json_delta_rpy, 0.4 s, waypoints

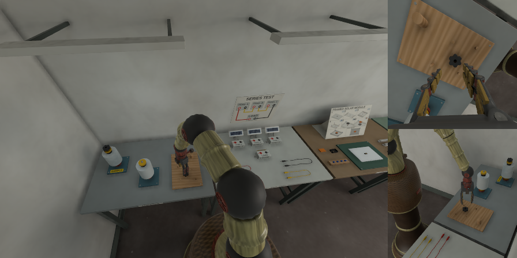R 589 63 109, 0 1 -100, -95 -30 0, 60. Camera 56 166 1103, 65 -23 -73, -33 -94 0

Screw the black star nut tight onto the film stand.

{"arm": {"position": {"x": -6.3, "y": -18.5, "z": -48.7}, "rotation": {"roll": -0.3, "pitch": 0.0, "yaw": -1.6}}}
